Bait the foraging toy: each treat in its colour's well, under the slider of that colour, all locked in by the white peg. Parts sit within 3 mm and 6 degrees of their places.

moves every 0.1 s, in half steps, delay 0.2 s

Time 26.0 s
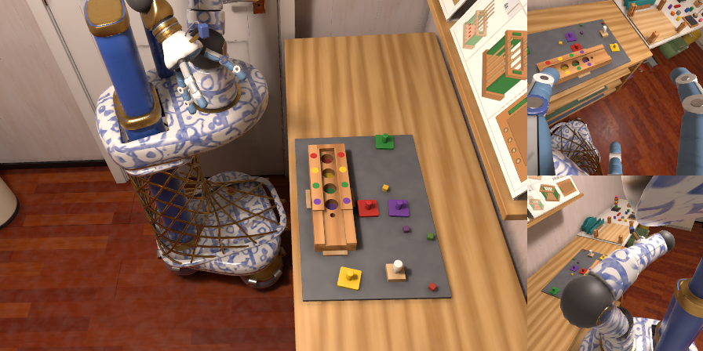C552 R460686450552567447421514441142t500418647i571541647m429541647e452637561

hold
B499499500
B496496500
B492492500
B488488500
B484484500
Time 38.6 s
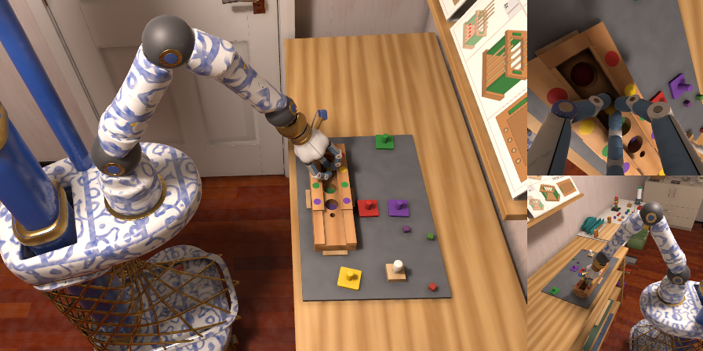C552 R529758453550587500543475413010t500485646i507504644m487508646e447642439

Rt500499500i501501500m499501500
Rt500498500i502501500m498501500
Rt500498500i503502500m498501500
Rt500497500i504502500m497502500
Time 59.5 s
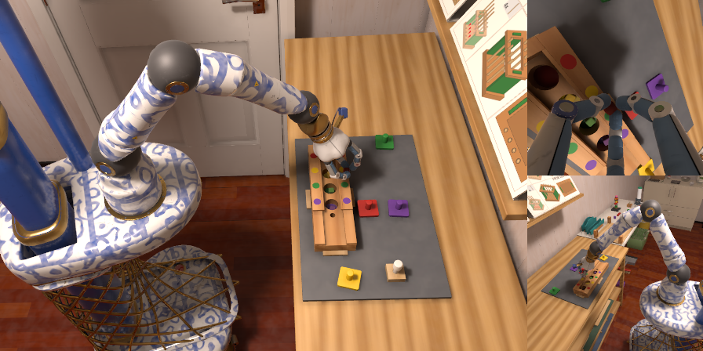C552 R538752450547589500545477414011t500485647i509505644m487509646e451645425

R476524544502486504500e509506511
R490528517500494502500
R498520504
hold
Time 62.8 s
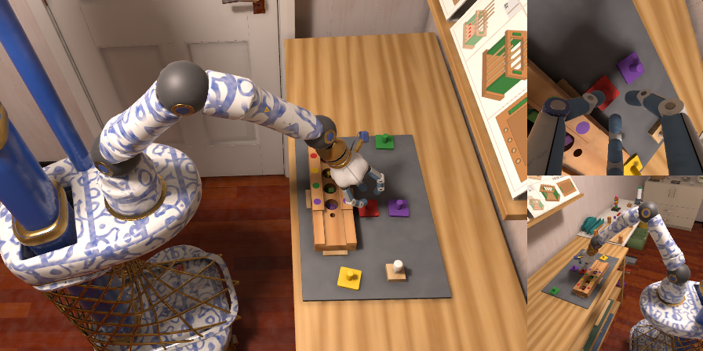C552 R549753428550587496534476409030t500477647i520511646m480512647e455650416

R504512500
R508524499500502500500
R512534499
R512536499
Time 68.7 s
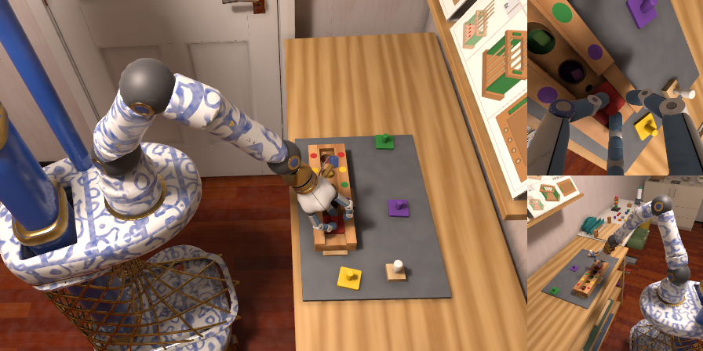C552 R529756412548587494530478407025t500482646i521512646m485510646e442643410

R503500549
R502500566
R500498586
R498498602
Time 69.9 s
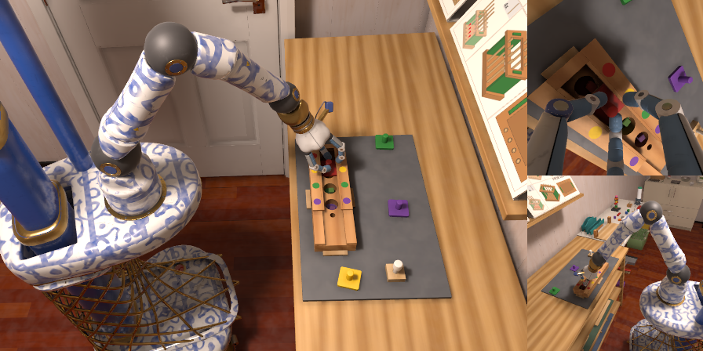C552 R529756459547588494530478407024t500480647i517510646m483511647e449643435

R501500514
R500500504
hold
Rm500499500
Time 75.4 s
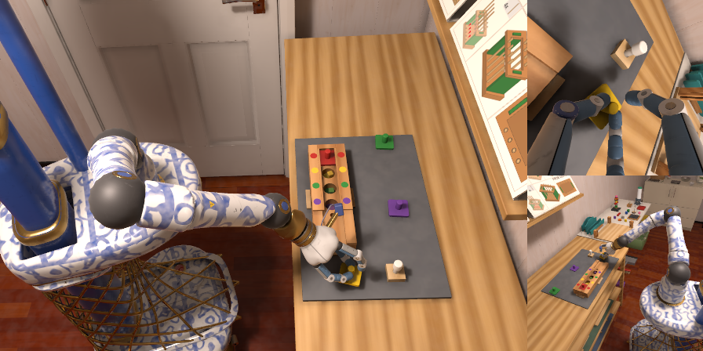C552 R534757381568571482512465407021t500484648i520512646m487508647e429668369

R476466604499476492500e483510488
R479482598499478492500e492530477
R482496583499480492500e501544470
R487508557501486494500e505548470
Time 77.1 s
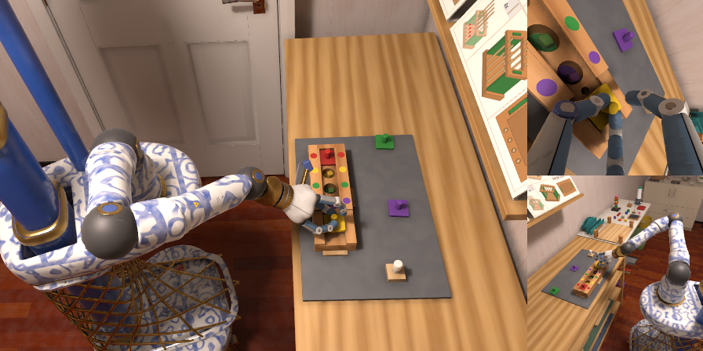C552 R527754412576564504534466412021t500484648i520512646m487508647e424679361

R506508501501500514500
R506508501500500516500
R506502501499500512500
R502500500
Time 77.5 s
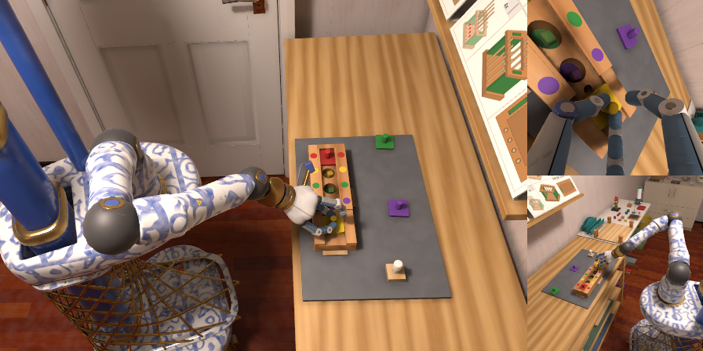C552 R527756412573569505535469412021t500484648i520512646m487508647e426676363

hold
hold
Rt500500499m500499500
Rm500499500
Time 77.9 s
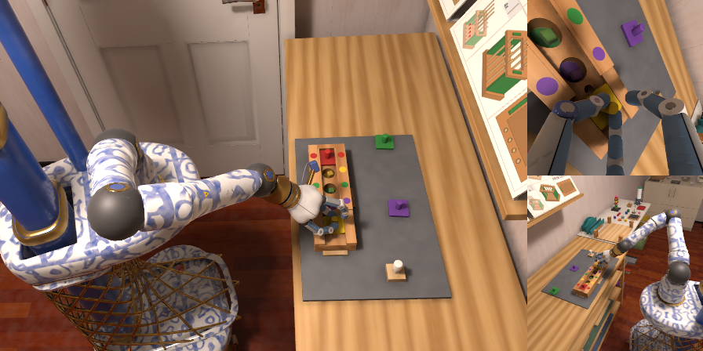C552 R528756412569572504537470412022t500483647i520512646m486509647e428672366

Rt500499500m499500500
Ri501501500m499500500
Rt500499500i502501500m498501500
Rt500498500
Ri501500500
Rt500497500i499499500m498501500
R500500502i498499500
R503498514t500499499i497498500m499500499
R503496530i496498500
R503498549
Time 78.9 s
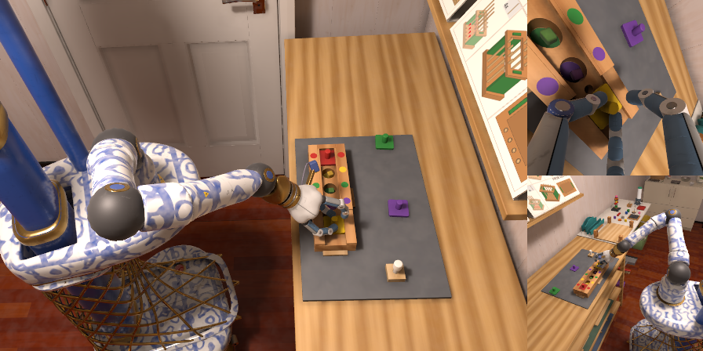C552 R528756412569572504537470412027t500479648i521512646m483510647e428672366

R502500564e543506516
R500500584e556506523
R498498600e569508533
R500500600e572508541
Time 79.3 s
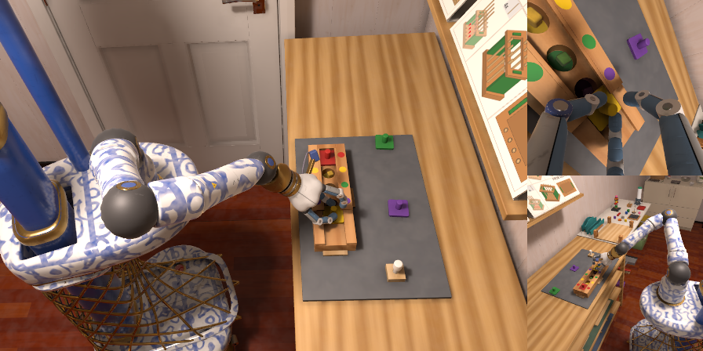C552 R529756421569572504537470412024t500479647i517510646m483510646e434673368

R501500595e570508545
R501500578e557506540
R500500562e545504534
R500500546
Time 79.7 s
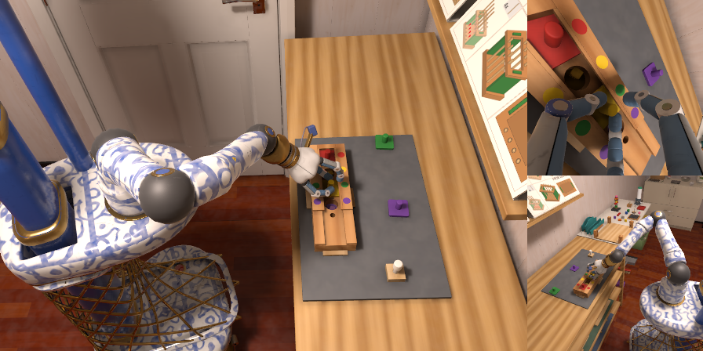C552 R529756442569572504537470412024t500479647i517510646m483510646e449674376

R499500530
R499500514
hold
hold
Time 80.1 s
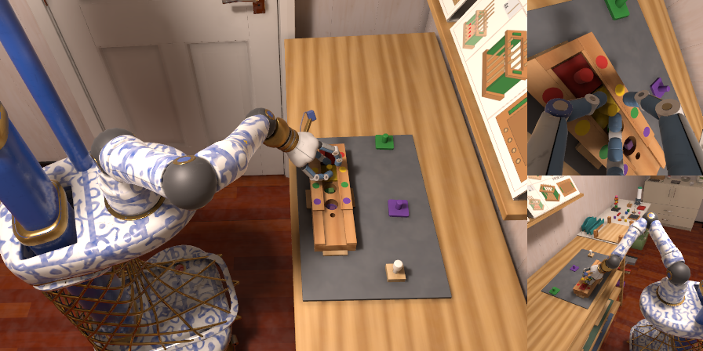C552 R529756453569572504537470412024t500479647i517510646m483510646e457675383

R500480500t500497500i503502500m497502500
R508462503
R532464523500496496500
R560480550498494496500
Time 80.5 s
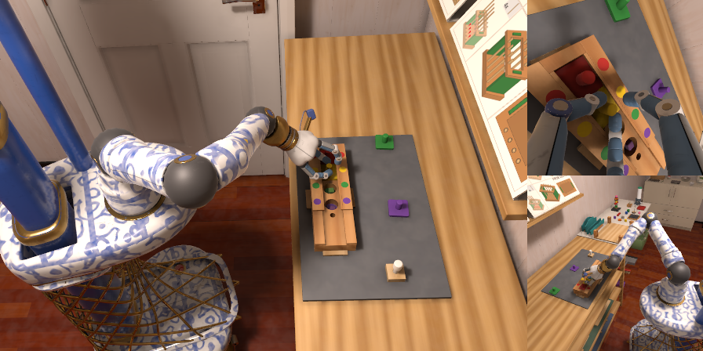C552 R529754453569572504537470412025t500479647i517510646m483510646e456674383

R578492568496494496500
R583500574497494494500
R583506576499494494500
R581510574499496494500
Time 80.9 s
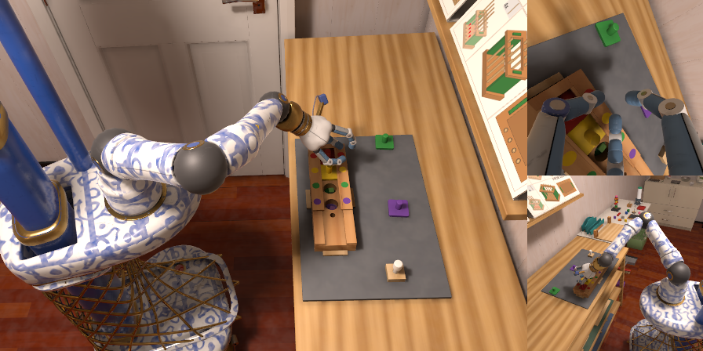C552 R540749462570571505539468414031t500476647i520512646m480512646e463674391

R574514565499496494500
R565518556499494494500
R550518541
R536516526498498496500e520532526
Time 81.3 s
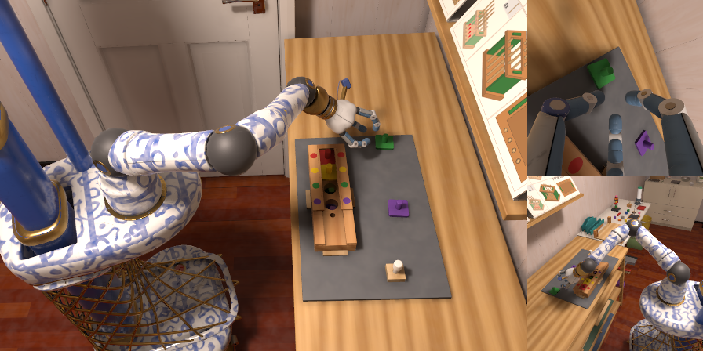C552 R557751478572569507541465416031t500476647i520512646m480512646e475681406

R519510512e511522511
hold
hold
hold
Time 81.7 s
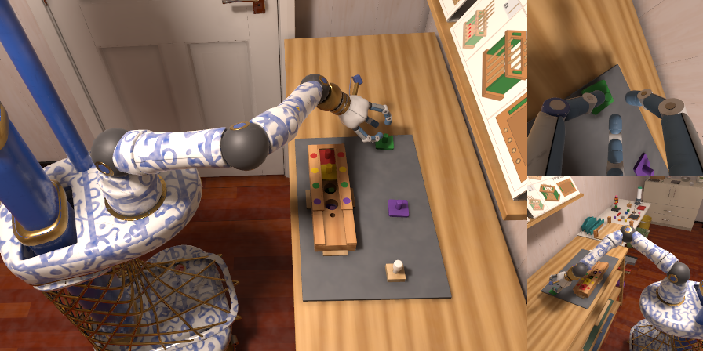C552 R565754484574567507542463417031t500476647i520512646m480512646e479687413

R506512499
R512524497
R518532500
R520532502
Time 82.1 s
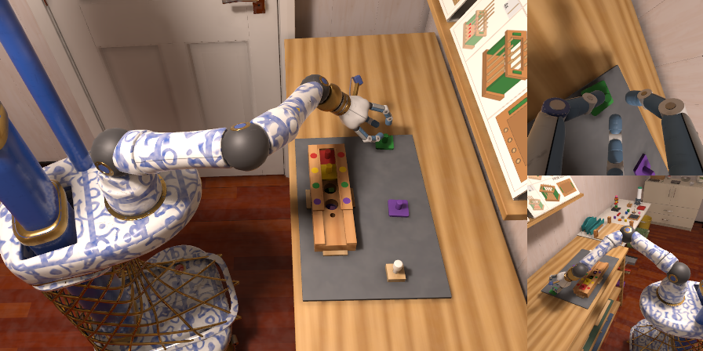C552 R566755484574567508542463417031t500476647i520512646m480512646e480688413

R518526502
R512518499
R506510501
hold
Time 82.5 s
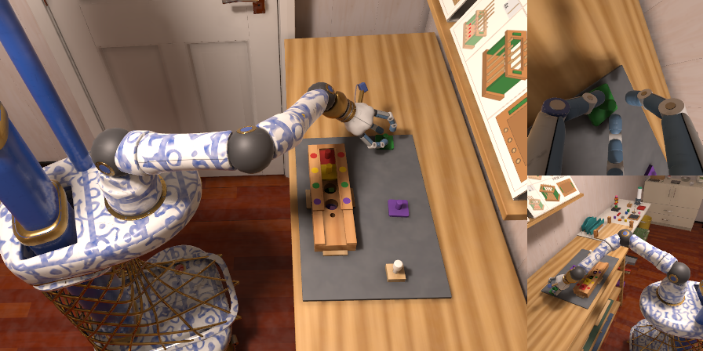C552 R570762484574567508542463417031t500476647i520512646m480512646e482692415

hold
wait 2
Rt500508500m507496500
hold
hold
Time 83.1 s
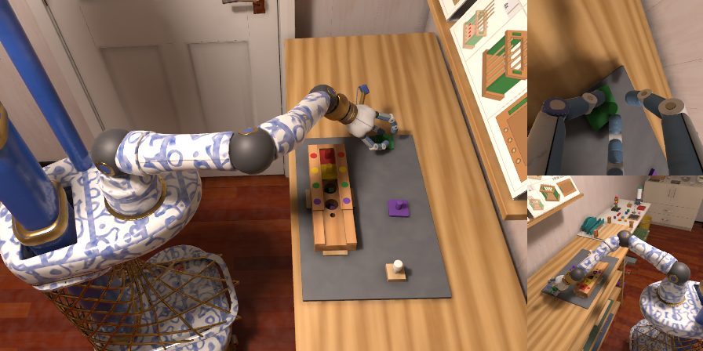C552 R570763484574567508542463417031t500477647i520512646m480512646e482693415

hold
Rt500503499m502498499
Rt500504499m503496499
Rt500505499m504495499
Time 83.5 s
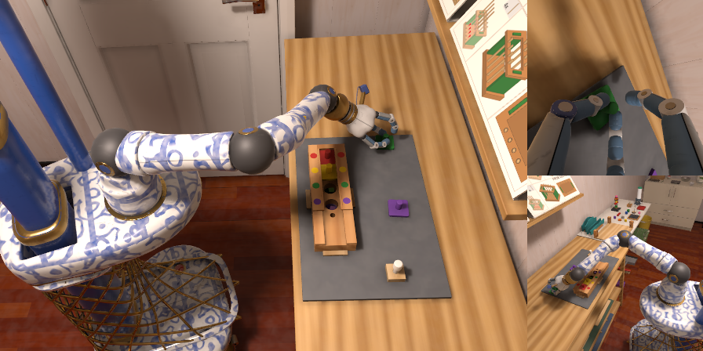C552 R570763484574567508542463417022t500483647i520512646m486509647e482693415

Rm505494498
Rt500505498m505493498
Rm506493497
hold
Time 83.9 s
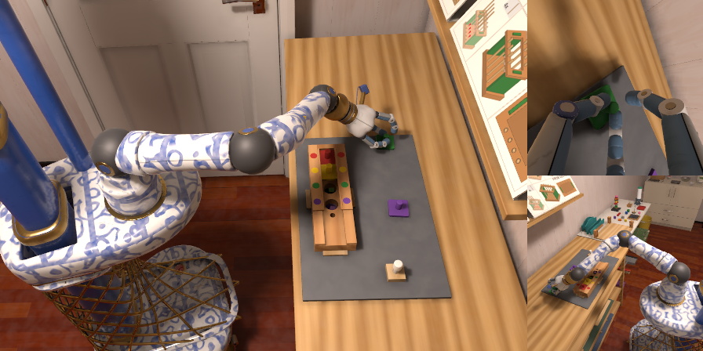C552 R570763484574567508542463417021t500485647i520512646m486509647e482693415

hold
R496480496
R491460485502498500500
R476454460500498498500
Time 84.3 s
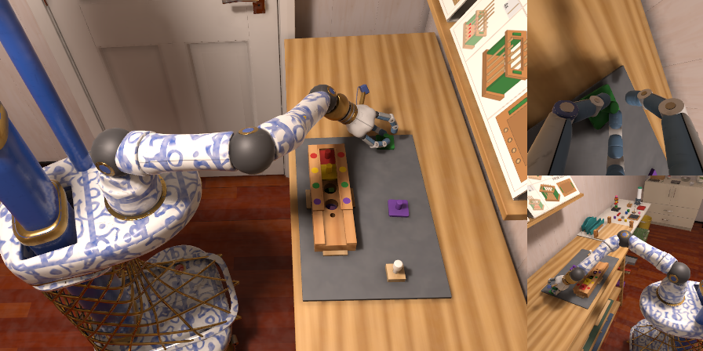C552 R570763484574567508542463417020t500485647i520512646m487508648e482693415

R460458432500496496500
R450466413500496496500
R445474404500496496500e440464408
R441480402498496498500e432470407
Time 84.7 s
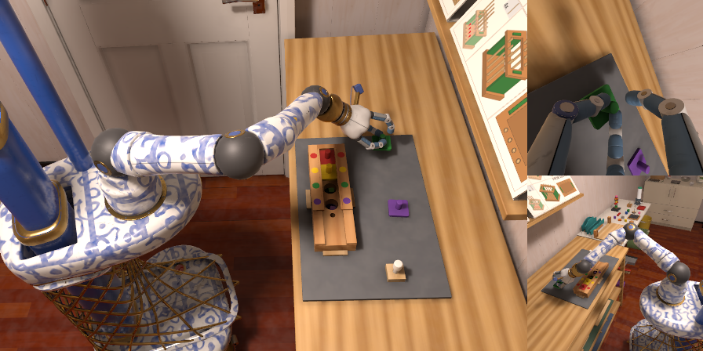C552 R564754474575565510543463418020t500485647i520512646m487508648e477686406

R441484400498496498500e424472412
R441488398500496498500
R439490400500496496500
R439492400
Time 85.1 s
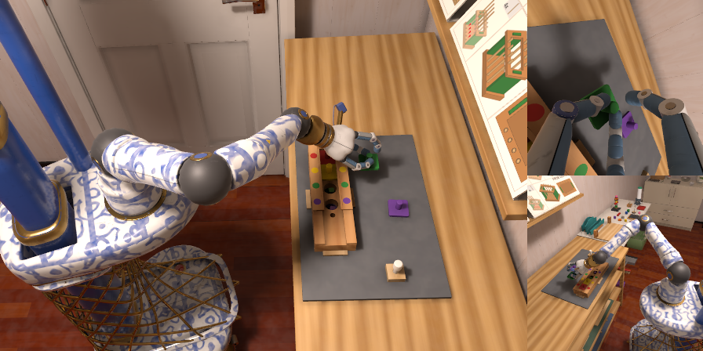C552 R550749450577563512544461419020t500485647i520512646m487508648e458677382

R441496400498498498500
R441498400500496496500
R443500402500496496500e391514437
R448504413500496496500e400520448
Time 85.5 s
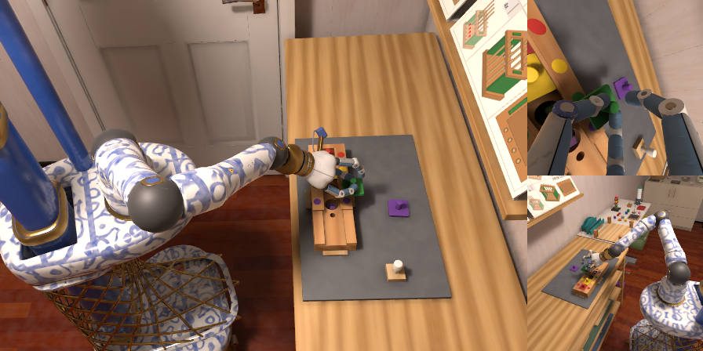C552 R539748432578561513545460420020t500485647i520512646m487508648e443675371

R459508428e417514466
R473512451500498498500
R485516472
R493512487
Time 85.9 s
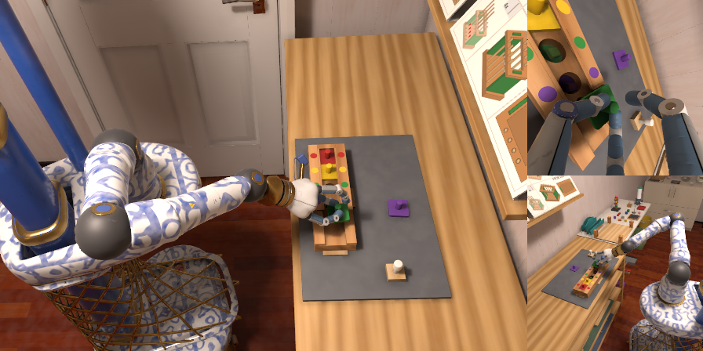C552 R529749414579559515546459421020t500485647i520512646m487508648e422678360

hold
hold
hold
R500506500498502502500
R498512502498504502500
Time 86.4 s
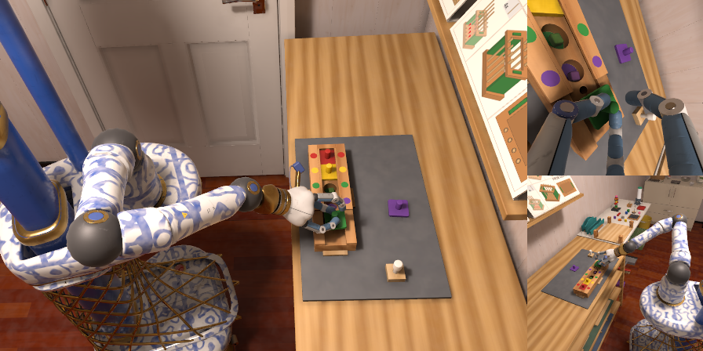C552 R527751412579559516546459421020t500485647i520512646m487508648e418681358

R498512502
R500510500500502500500
R498506500
R496504500
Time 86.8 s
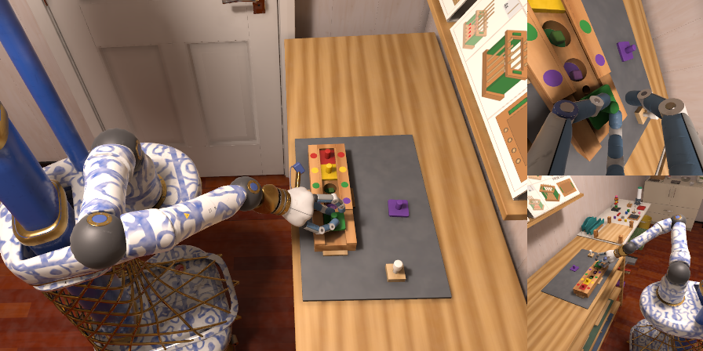C552 R527753412579559514545458421020t500485647i520512646m487508648e419682358

R498504500500500504500
R502508500499500508500
R506508501501500514500
R508506501500500516500
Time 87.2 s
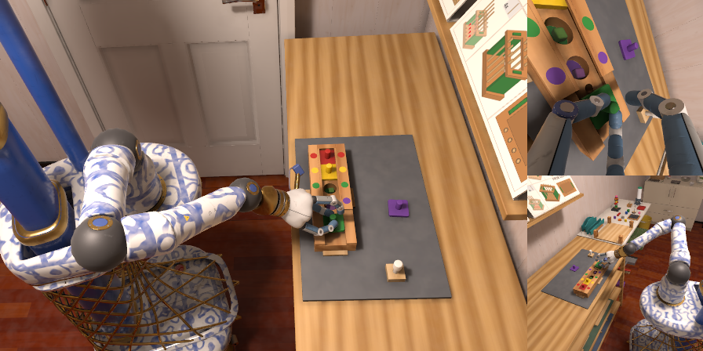C552 R526754412579560513545459421020t500485647i520512646m487508648e419683358

hold
R502500500500500504500
hold
hold
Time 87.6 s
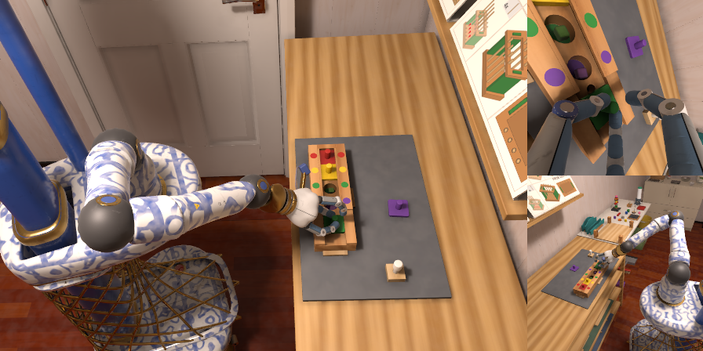C552 R528756412573567513548463421020t500485647i520512646m487508648e423675363

Rt500500499m500499499
R500500500t500500499m500500499
Rt500499500m499500500
Ri501501500m499500500
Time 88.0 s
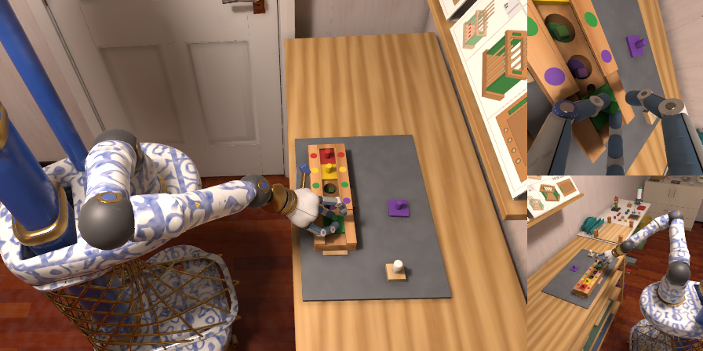C552 R528756412573567513549463421021t500484647i520512646m486509648e424674363

Rt500498500i502501500m499500500
Rt500498500i503501500m498501500
Ri501500500
Rt500498500i499499500m498501500
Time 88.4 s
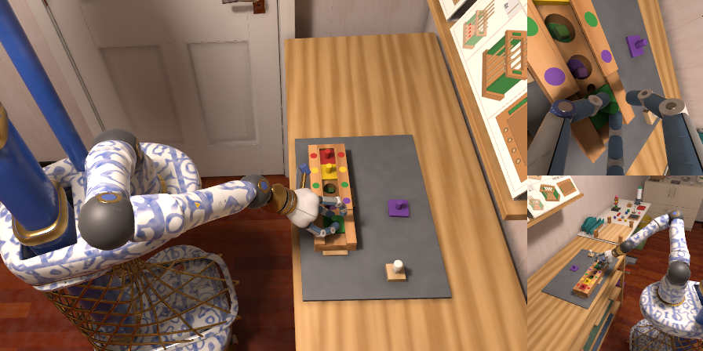C552 R528756412573567513549463421024t500482647i521513646m485509648e424674363

R500500502i497499500m498501500
R503498514i497498500m498500499
R505498529i496498500m499500499e522500506
R504498547e531504509
R502500562e539510508
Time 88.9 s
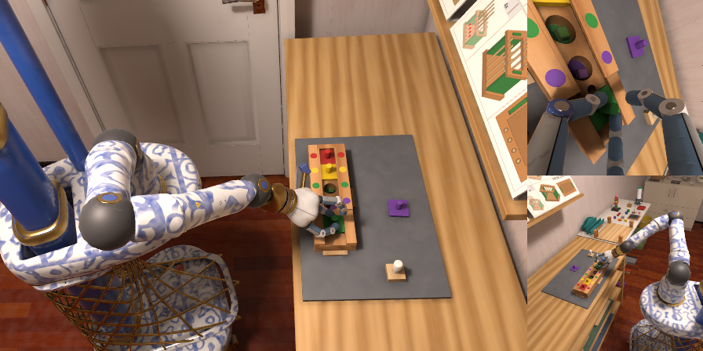C552 R528756413573567513549463421027t500480647i520512646m483511647e424675363

R501500576e551516513
R500500582e557514517
R499500574
R498498560
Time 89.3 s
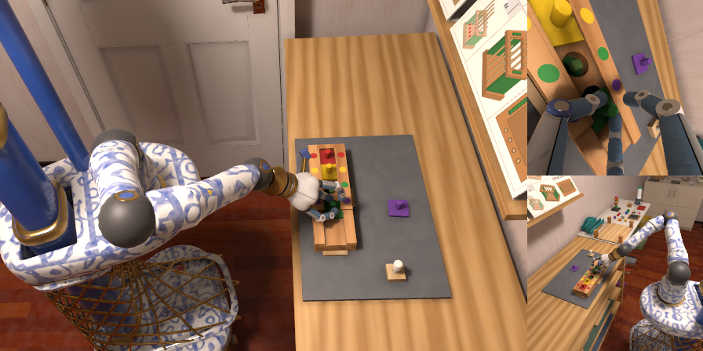C552 R528756426573567513549463421025t500480647i517510646m482510647e433676365

R500500544
R499500530
hold
R500500504
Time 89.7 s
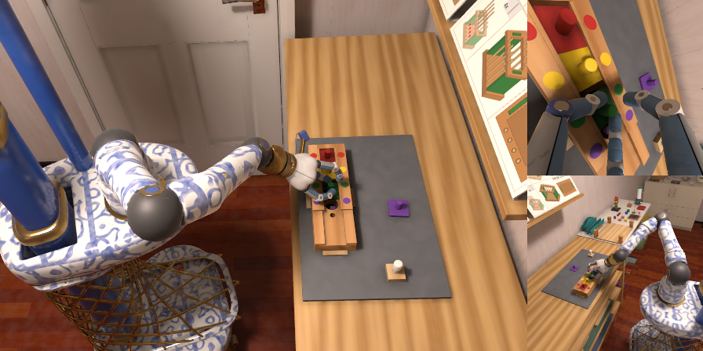C552 R528756439573567513549463421025t500480647i517510646m482510647e443679369

R500500500
hold
R500496498t500498499i502501500m498501500
R502478496t500497499i503502500m497501500
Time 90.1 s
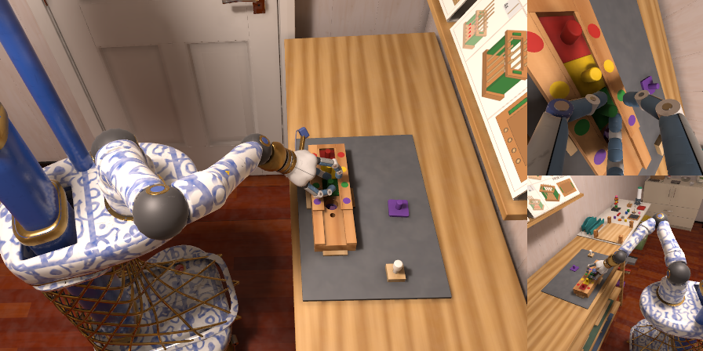C552 R528756441573567513549463421025t500480647i517510646m482510647e444679370

R513462491t500497500
R546466478500504500500
R582482466
R604496460500506500500
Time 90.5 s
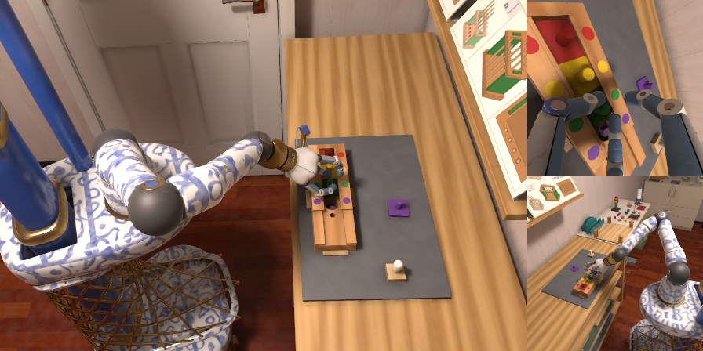C552 R529752440573567513549463421030t500477646i519511646m480511647e442675371

R608506460500506498500
R602514463500506498500
R589520468
R568520478500504500500
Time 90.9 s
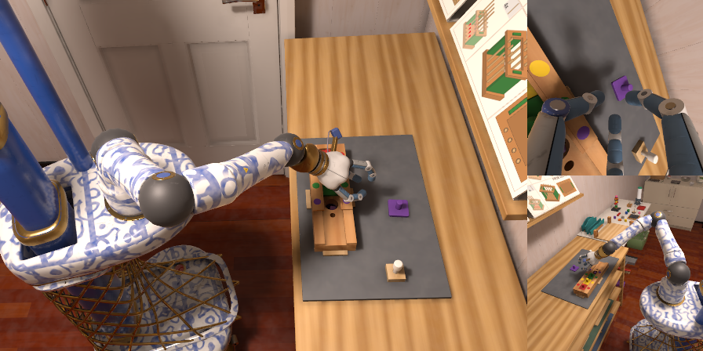C552 R549750432573567511545463419031t500476647i520512646m479511647e448676375

R547520488
R525512494
hold
hold
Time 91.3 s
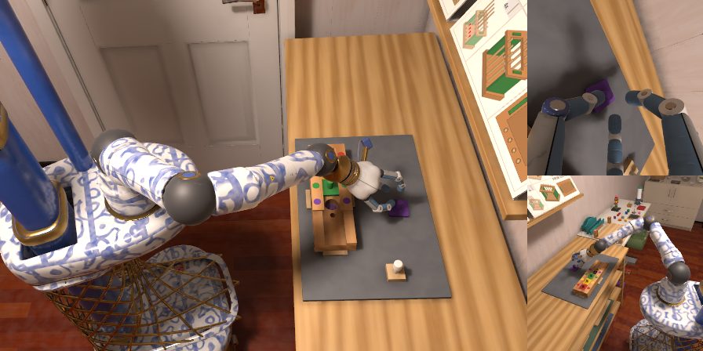C552 R565754427573568509543464418031t500476647i520512646m479511647e457682378

hold
R506512501
R514524501500502498500
R520532502
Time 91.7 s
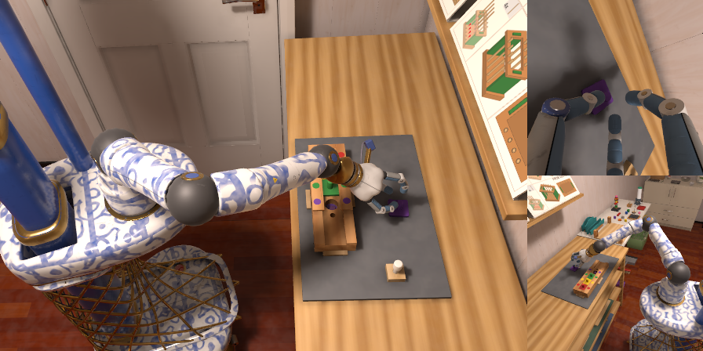C552 R566755427573567509543463418031t500476647i520512646m479511647e457682379

R520534504
R518526504
R512518501
R506508501
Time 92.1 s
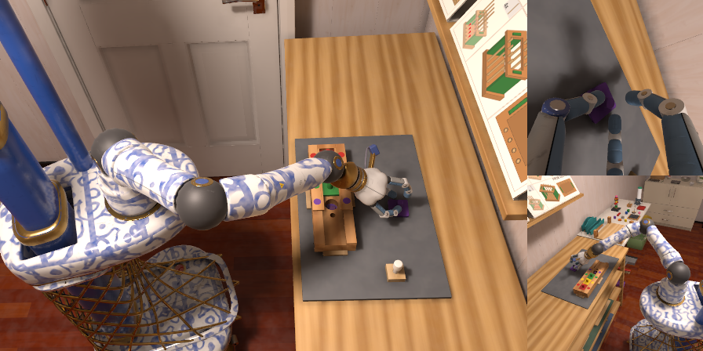C552 R570762427574567508542463417031t500476647i520512646m479511647e462689380

hold
hold
hold
Rt500508500m507496500
hold
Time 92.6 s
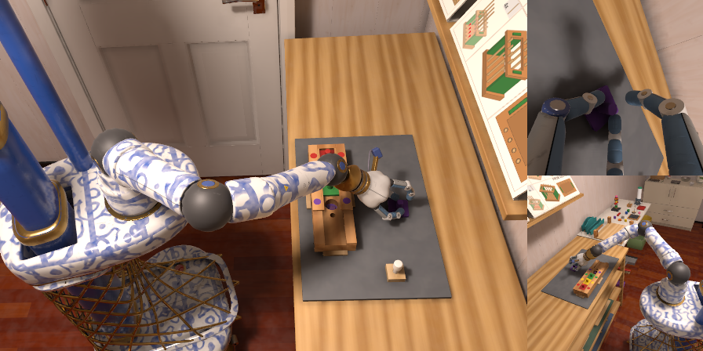C552 R571763427574567508542463417031t500476647i520512646m479511647e462690380

hold
hold
Rt500503499m504498499
Rm505497498
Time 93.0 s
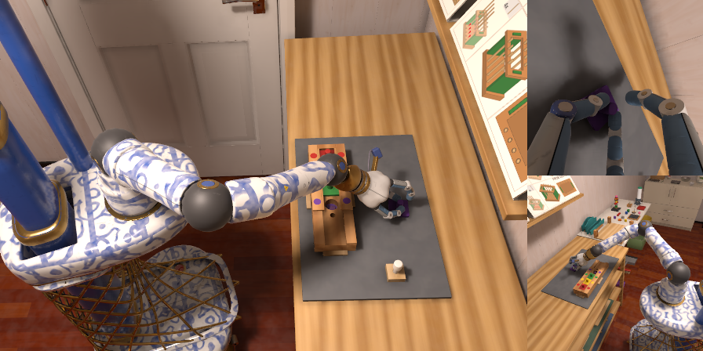C552 R571763427574567508542463417023t500483647i520512646m485509647e462690380

Rt500505498m506497498
Rt500505498m506495497
Rt500506497
Rm505493497
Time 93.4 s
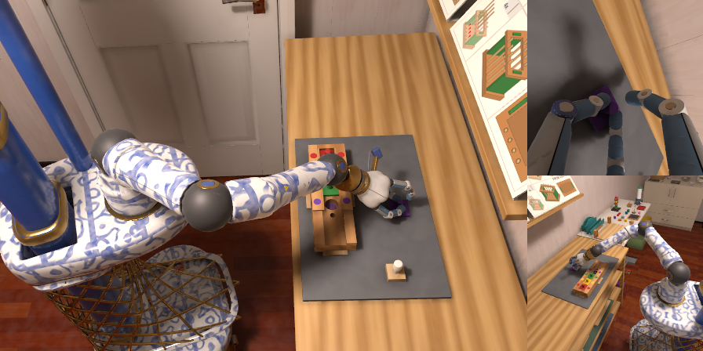C552 R571763427574567508542463417021t500485647i520512646m487509647e462690380

hold
hold
R496480498
R488458495
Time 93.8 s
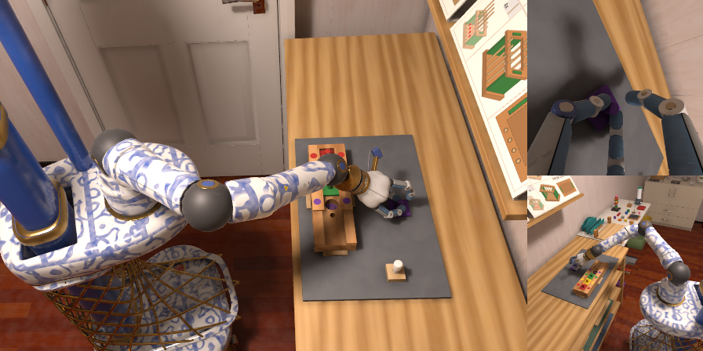C552 R571763427574567508542463417020t500485646i520512646m487509647e462690380

R459448486500496498500
R430448477501494494500
R407456467499494494500
R395468462499494494500
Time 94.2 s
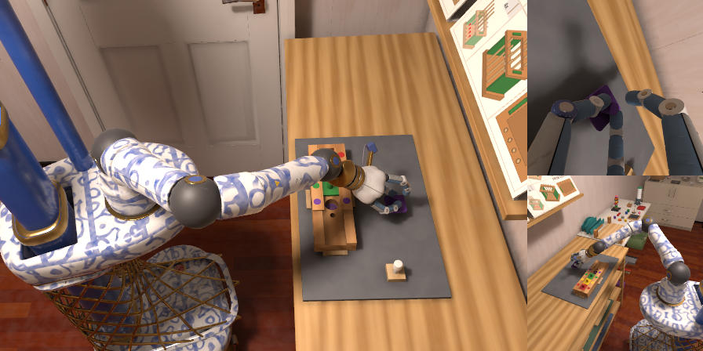C552 R565755425575566509543462418020t500485646i520512646m487509647e458684378

R391480462501494494500
R391488462501494494500e392488452
R403496467501494494500e399496460
R418504472501494494500
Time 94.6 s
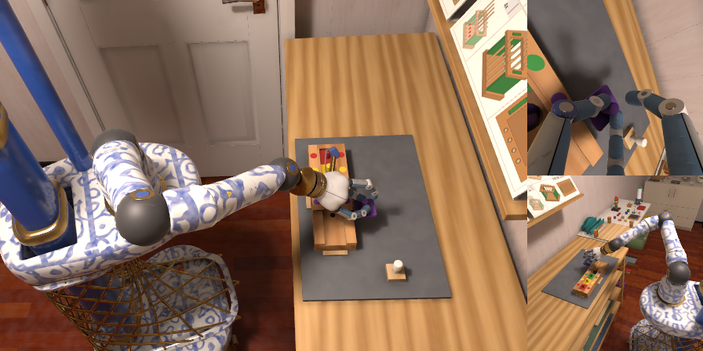C552 R543748418578562512544460420020t500485646i520512646m487509647e437678367

R446514481
R469518489500498498500
R488514495
hold
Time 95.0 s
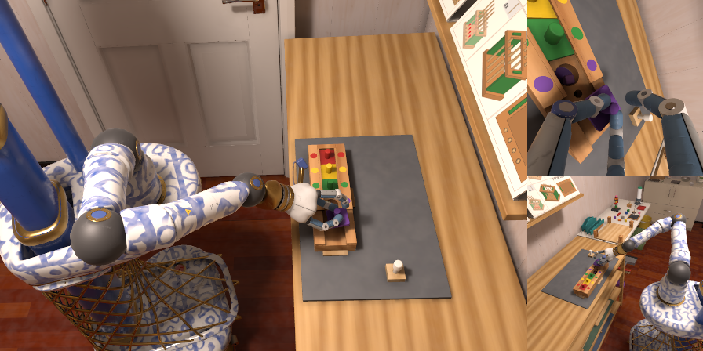C552 R528750412580559514545458421020t500485646i520512646m487509647e419680359

R500500500
hold
R500500500
R500506500506510503500
R498512498510518505500
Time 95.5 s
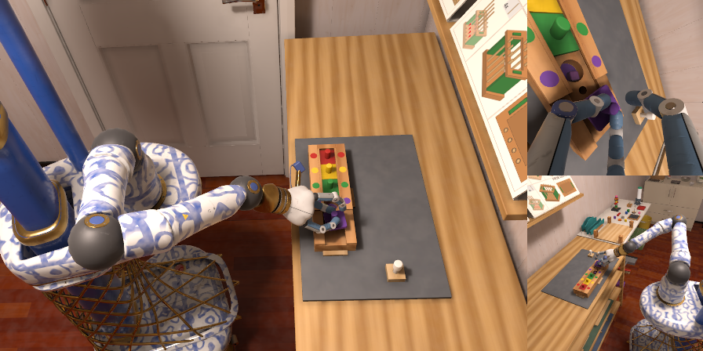C552 R527751412580559514545458421020t500485646i520512646m487509647e418682358

R498514500506514503500
R500510500502506500500
R498508500
R496506500
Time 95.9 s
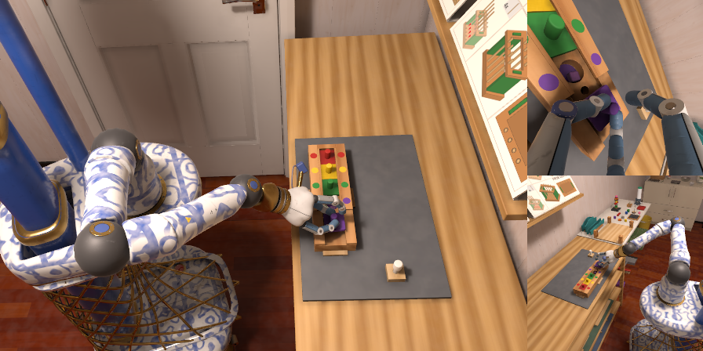C552 R527753412580560510539462416020t500485646i520512646m487509647e419686357

R498506500500500504500
R502506500499500508500
R506508501499500514500
R506506501500500516500e525444531
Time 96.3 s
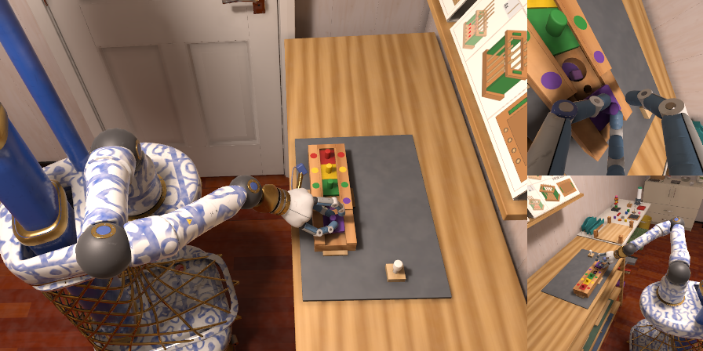C552 R527755412579561510539463416020t500485646i520512646m487509647e420687356

R504504500501500512500
R502500500
hold
hold
